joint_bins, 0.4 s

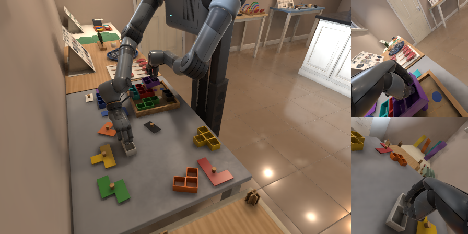R joints 45 6 -62 56 68 -39 -36, 551 138 62, 2 8 -100, 22 97 8, 15, tips 17 31 123, 25 63 125, 6 63 125, -13 40 66. L joints 41 12 -102 104 31 -37 7, 163 -217 92, -4 -10 -99, 29 95 -10, 0, tips 17 -40 123, 24 -56 125, 6 -55 125, -13 -42 56. Torso joints 889. Base. Camera 801 772 674, -50 -62 -61, -77 63 0

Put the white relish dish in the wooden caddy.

128 128 128 127 129 128 126 42 128 128 128 128 128 128 128 128 128 128 128 128 129 125 128 124 131 128 127 0 128 128 128 128 128 128 128 128 128 128 128 128 128 128 128 128
